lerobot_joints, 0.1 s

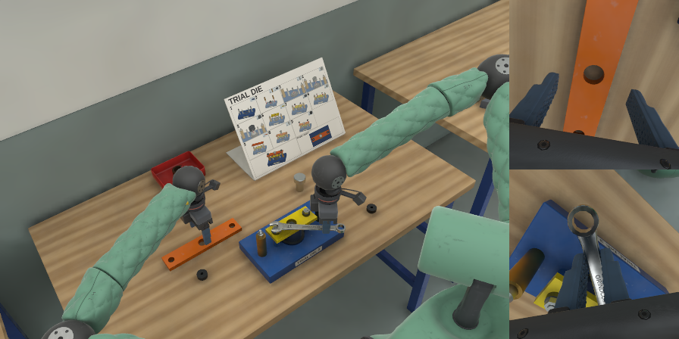R joints 121 31 -108 129 109 -73 29, 531 -4 117, 1 0 -100, -88 47 -1, 16. L joints 96 59 -92 111 -86 92 -27, 724 312 65, 0 0 -100, -98 -17 0, 74. Torso joints 499. Base. Camera -199 479 1147, 68 -27 -68, -42 -91 -7
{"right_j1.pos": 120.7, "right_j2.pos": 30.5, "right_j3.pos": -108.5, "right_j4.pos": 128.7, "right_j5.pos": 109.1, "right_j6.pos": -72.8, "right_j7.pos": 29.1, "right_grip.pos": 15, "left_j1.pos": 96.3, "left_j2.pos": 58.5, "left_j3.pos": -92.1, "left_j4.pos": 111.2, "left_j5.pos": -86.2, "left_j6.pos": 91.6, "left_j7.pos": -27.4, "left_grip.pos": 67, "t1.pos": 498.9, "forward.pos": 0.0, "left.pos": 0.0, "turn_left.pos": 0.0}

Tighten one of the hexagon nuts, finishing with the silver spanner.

{"right_j1.pos": 120.6, "right_j2.pos": 30.4, "right_j3.pos": -108.3, "right_j4.pos": 128.6, "right_j5.pos": 109.0, "right_j6.pos": -72.8, "right_j7.pos": 29.2, "right_grip.pos": 0, "left_j1.pos": 96.3, "left_j2.pos": 58.5, "left_j3.pos": -92.1, "left_j4.pos": 111.2, "left_j5.pos": -86.2, "left_j6.pos": 91.6, "left_j7.pos": -27.3, "left_grip.pos": 67, "t1.pos": 499.0, "forward.pos": 0.0, "left.pos": 0.0, "turn_left.pos": 0.0}
